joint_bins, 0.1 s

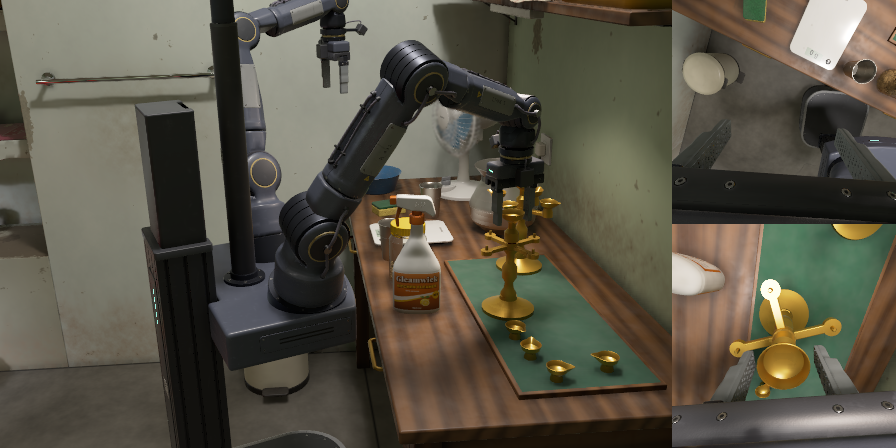R joints 0 27 7 87 -25 70 -70, 499 -221 227, 0 0 -100, 100 -6 0, 62. L joints 13 3 0 69 -20 102 -18, 372 416 430, 0 0 -100, 0 -100 0, 110. Torso joints 462. Base. Camera -373 -1369 727, 36 87 -34, 92 -39 -3

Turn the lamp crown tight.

134 128 136 128 124 129 87 143 128 128 128 128 128 128 128 255 128 128 128 128
